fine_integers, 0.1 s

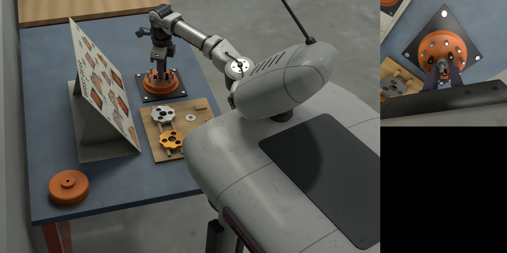R 894 -108 66, 0 1 -100, 70 -71 -1, 22. Base. Camera -440 595 1208, 62 -38 -68, -51 -86 2
89409,-10762,6603,-28988,-11940,-6,2243,0,0,0

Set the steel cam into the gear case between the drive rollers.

89408,-10762,6003,-28990,-11932,-11,1263,-3,-3,0
